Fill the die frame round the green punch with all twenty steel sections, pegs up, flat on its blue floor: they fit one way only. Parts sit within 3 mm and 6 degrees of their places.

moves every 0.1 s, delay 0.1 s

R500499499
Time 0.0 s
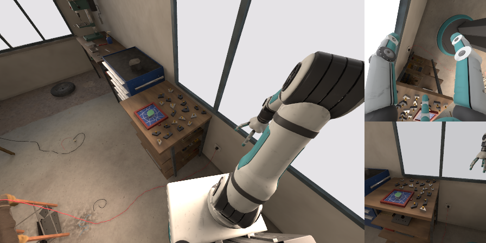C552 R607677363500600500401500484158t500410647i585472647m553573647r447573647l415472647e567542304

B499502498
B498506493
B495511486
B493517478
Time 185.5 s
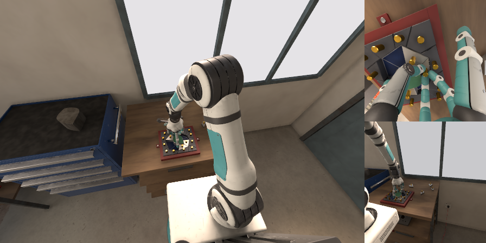C552 R492691376499600501588501547010t500487647i596468642m508511647r492511647l411471645e521549318

Rt500497500m502503500
Rt500497500i503499498m501502500r499501500l496499498
Rt500499500i509497494m500500501l488496493
Ri512496491m500499500r500500501l487496492
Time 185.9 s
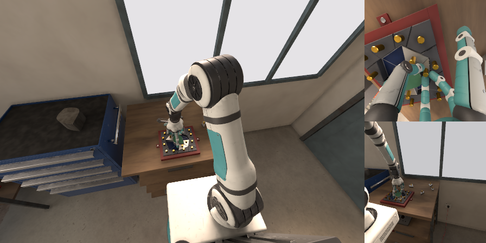C552 R492691376499600501588501547016t500484647i597468642m510514646r491513646l410471645e521549318

Ri511497491l484495490
R501496500l488496492
R501491500i505498495l491497493
R504485501i504499497
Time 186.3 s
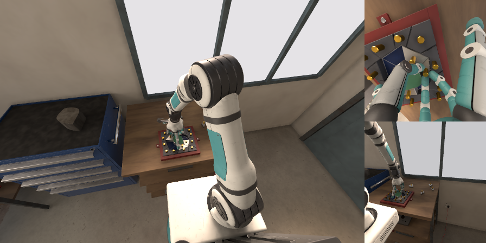C552 R492691376499600501588501547016t500484646i609465633m510513646r490513647l392465633e521549317

R511481503l498499498
R520482509500498500500l497499497
R531489515499497500500
R540495520499496499500l498499498
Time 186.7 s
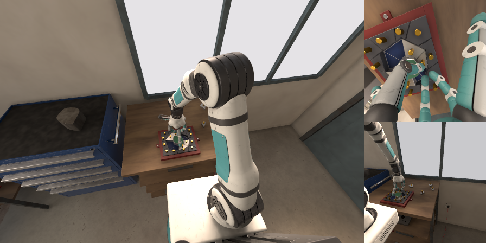C552 R496684378499600501587501548016t500484646i613464629m510513646r490513647l389464631e525546315

R547498523500495499500
R552499525500494499500
R553499526500495499500
R551499525500495499500
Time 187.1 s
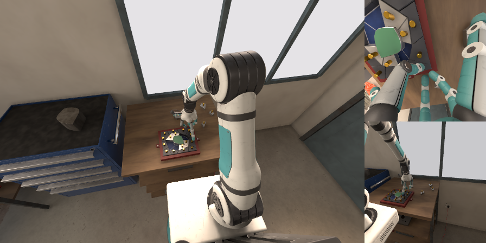C552 R515683388499600500584501555016t500484646i613464629m510513646r490513647l387463629e533547319

R549499523500495499500
R543500520501495499500
R533501516
R522502510500498500500
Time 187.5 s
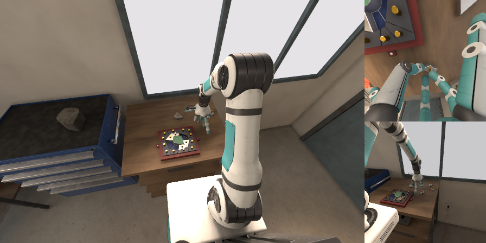C552 R536683398500600500579500561016t500484646i613464629m510513646r490513647l387463629e541550324

R511505504
R504505501
hold
hold
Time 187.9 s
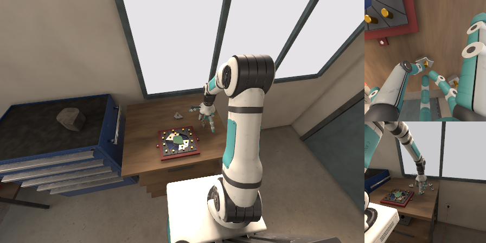C552 R542685401500600499578501562016t500484646i613464629m510513646r490513647l387463629e543553327

hold
hold
R500506500t500499500m501502500r499501500
R501513500501501500500t500498500
R501516500
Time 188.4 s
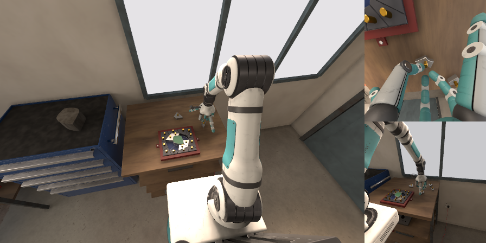C552 R542686402500600500578500562017t500483646i613464629m510513646r490513647l387463629e543553328

R501514499
R500511499500500500500r500501500
R500506499
R501503499
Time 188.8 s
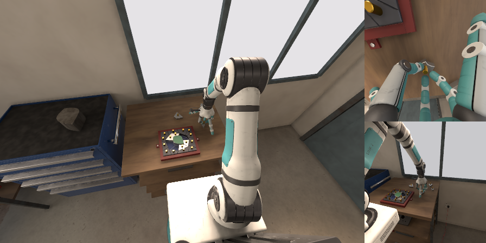C552 R542693402500600500579500562020t500482646i613464629m511515646r490514647l387463629e543556331

R501500499
hold
hold
Rt500502500m499499500r501498500
Rt500505500m497496500r503496500
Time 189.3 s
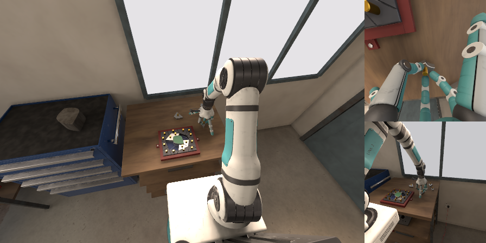C552 R542693402500600500579500562020t500482646i613464629m511515646r490515647l387463629e543557332

Rr503496500
Rt500505500m497496500r503495500
Rt500505500m497496500r503495500
Rt500500499m497496500r503495500
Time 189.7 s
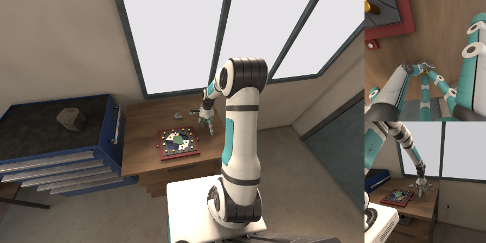C552 R542693402500600500579500562010t500487647i613464629m508511647r492510647l387463629e543556332

Rt500502499m499499499r502498498
Rt500507496i499500501m497495496r505494495l501501501
Rt500513493i496501504m494492494r507492493l504502504
Rt500516491i494502505m492490493r508489492l507502506
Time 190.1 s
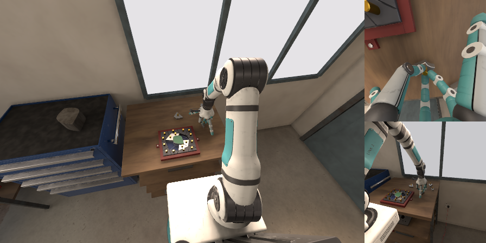C552 R542693402500600500579500562008t500488647i612464630m507509647r493509647l388464630e543556332

Ri493502506m492490493
Ri494502505l506502505
R501498499t500514492i494502505l506502505
R501491499i494502505l506502505
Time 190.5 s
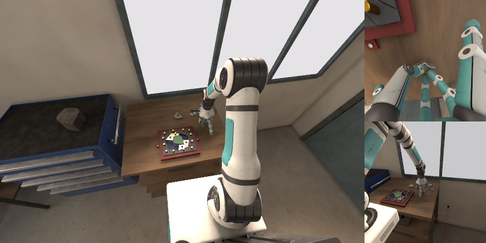C552 R542694402500600500579500562007t500489646i605466636m507509646r494509647l395466636e543557332

R500483499
R497474497500496500500
R493468494500491500500
R485471489500483500500
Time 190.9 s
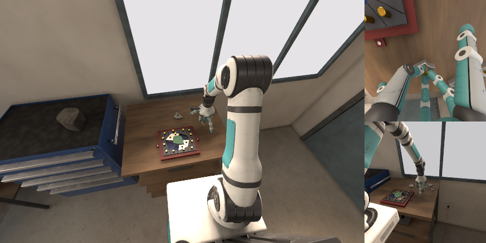C552 R541686401500600500576500565007t500489647i600468640m507509647r494509647l400468640e543553328

R478479484500474500500
R472489480500466500500
R468496477499462500500
R466499475499460500500
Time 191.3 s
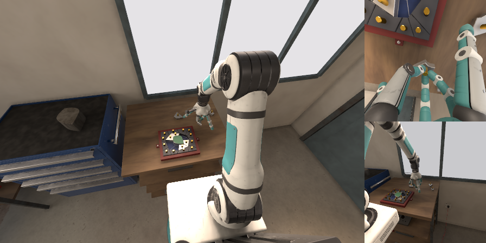C552 R530678394500600501542499591007t500489647i600468640m507509647r494509647l400468640e540547320

R466498475500460500500
R466498475500460500500
R466499476500460501500
R469500477499462501500
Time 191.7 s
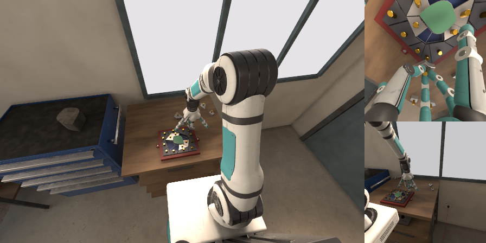C552 R515678383501600501483500599007t500489647i600468640m507509647r494509647l400468640e534544314

R473501480499466500500
R480506485500475500500
R487511489500483501500
R494513494500491501500
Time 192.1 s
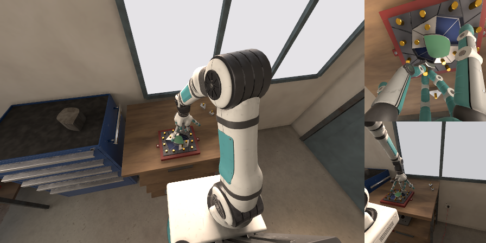C552 R504680376501600500442500581007t500489647i600468640m507509647r494509647l400468640e530543311

R499510498
R501505499
hold
hold
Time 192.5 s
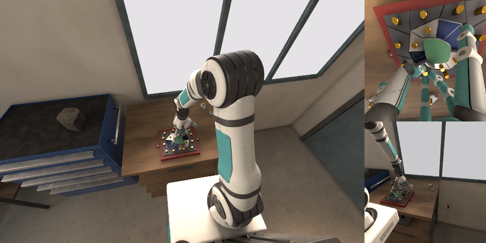C552 R503685375500600500438500578007t500489647i600468640m507509647r494509647l400468640e528545313

hold
R501498499500501500500
R500498497499503500500
R499499497
R500501498
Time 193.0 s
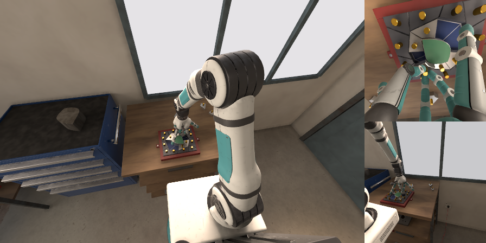C552 R503684375500600500439500579007t500489647i600468640m507509647r494509647l400468640e528545313

R501502499
R501503499
R501503499
R501504500
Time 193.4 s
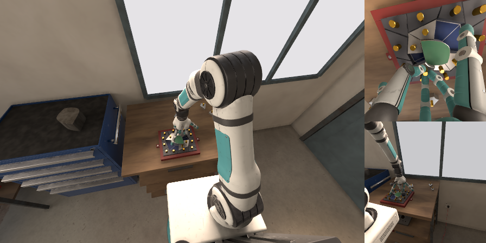C552 R503686374500600499440501580007t500489647i600468640m507509647r494509647l400468640e527545314

R501504499
R501503499
R501503499
R501504500
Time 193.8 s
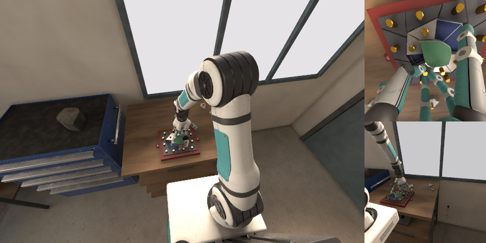C552 R503688374500600499440501580007t500489647i600468640m507509647r494509647l400468640e527546315

R501504500
R501504500
R501503499
hold
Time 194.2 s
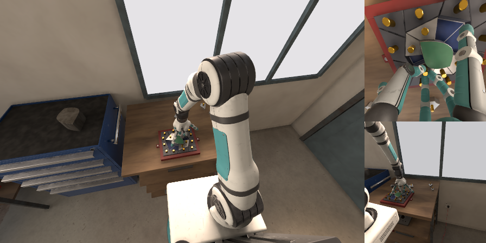C552 R503690375500600499440501580007t500489647i600468640m507509647r494509647l400468640e526547317

hold
R501500499t500508496m495494496r504494496
Rt500501500m500499500r500499500
Rt500499500m500501500r500501500
Rm501501500r500501500
Rt500499499r500501499
Rm501501499r500501499
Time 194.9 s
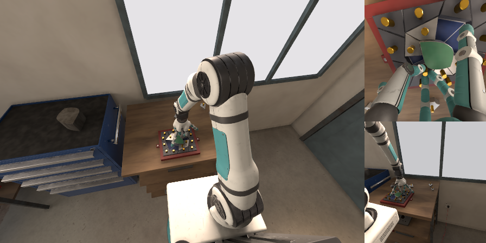C552 R503691375500600499440501580010t500487647i600468640m508511647r492510648l400468640e526547317

Rt500497499m502503499r498503499
Rt500497500
Rt500498500i502499499m501501500r498502500l498499499
Ri507498494m500500501l493498495
